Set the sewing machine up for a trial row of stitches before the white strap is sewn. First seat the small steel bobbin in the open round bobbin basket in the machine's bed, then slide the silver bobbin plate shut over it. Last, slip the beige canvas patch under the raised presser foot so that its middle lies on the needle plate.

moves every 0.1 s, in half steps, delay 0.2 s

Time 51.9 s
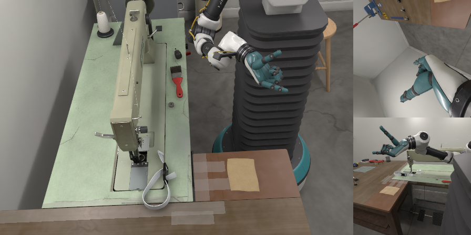C546 R565673460550444434531583454072t515488623i515606624m506544574r490540566l479539560e513708573

R434510500537520404500
R431516502536520402500
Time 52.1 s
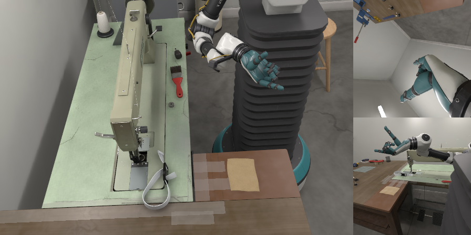C546 R558673460527441424554575462072t515488623i515606624m506544574r490540566l479539560e512707576

R431524505536520402500
R430530508533522402500
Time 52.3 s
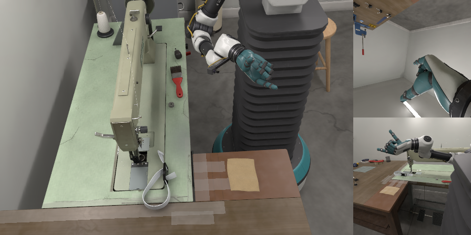C546 R550675459503447415574558466072t515488623i515606624m506544574r490540566l479539560e511707580

R430536508532522400500
R431544512531524401500
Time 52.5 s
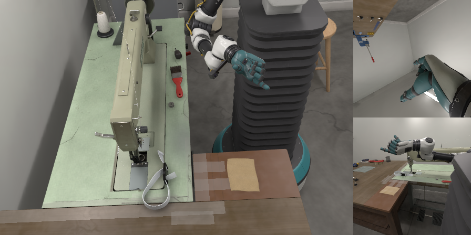C546 R542678460482460410587535466072t515488623i515606624m506544574r490540566l479539560e510705584

R432550514528526401500e492490536
R433554518526528402500e494488535
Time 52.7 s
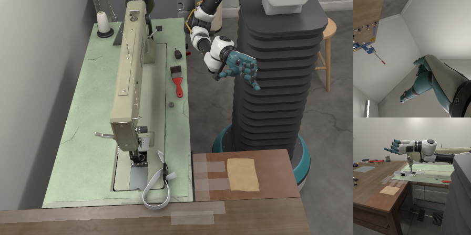C546 R534683461465479409592509462072t515488623i515606624m506544574r490540566l479539560e509705587

R436556521522530403500e494488535
R439560526520532404500
